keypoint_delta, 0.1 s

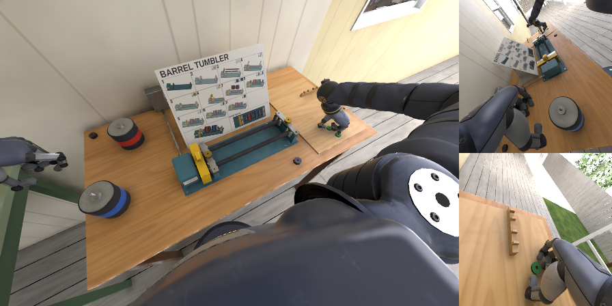R 455 542 463, 0 100 0, 99 0 -17, 20, tips 16 22 106, 17 71 107, 6 43 74, -10 40 66, -21 39 60. L -434 345 146, 0 100 0, -76 0 -65, 21, tips 17 -22 106, 17 -73 107, 6 -43 74, -10 -40 66, -22 -39 59. Base. Camera 1386, 0 85 52, 100 0 0

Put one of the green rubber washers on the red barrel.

R499502500506500499493500502t501504500i500496501m500500500r499500500l500500499 L500500501497500496504500502t500501500i500499500m500500500r500500500l500500500
